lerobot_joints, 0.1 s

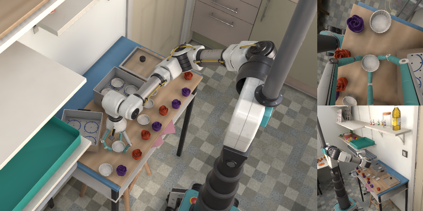R joints 54 18 -81 99 60 -91 95, 469 45 26, -9 3 -100, 95 -30 -9, 54, tips 0 -33 199, 29 17 200, -29 17 200. Torso joints 439. Base. Camera 53 949 1640, 17 -58 -79, -92 -38 8
{"j1.pos": 53.7, "j2.pos": 18.0, "j3.pos": -81.0, "j4.pos": 99.5, "j5.pos": 60.2, "j6.pos": -91.5, "j7.pos": 95.4, "grip.pos": 31, "thumb_x.pos": 0.0, "thumb_y.pos": -33.3, "thumb_z.pos": 199.3, "index_x.pos": 29.3, "index_y.pos": 16.5, "index_z.pos": 199.7, "middle_x.pos": -29.0, "middle_y.pos": 17.0, "middle_z.pos": 199.5, "t1.pos": 438.9, "forward.pos": 0.0, "left.pos": 0.0, "turn_left.pos": 0.0}

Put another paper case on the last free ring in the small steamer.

{"j1.pos": 53.9, "j2.pos": 18.1, "j3.pos": -80.8, "j4.pos": 99.9, "j5.pos": 60.5, "j6.pos": -91.9, "j7.pos": 95.6, "grip.pos": 29, "thumb_x.pos": 0.0, "thumb_y.pos": -32.9, "thumb_z.pos": 199.2, "index_x.pos": 28.0, "index_y.pos": 16.0, "index_z.pos": 199.6, "middle_x.pos": -27.7, "middle_y.pos": 16.3, "middle_z.pos": 199.5, "t1.pos": 438.9, "forward.pos": 0.0, "left.pos": 0.0, "turn_left.pos": 0.0}
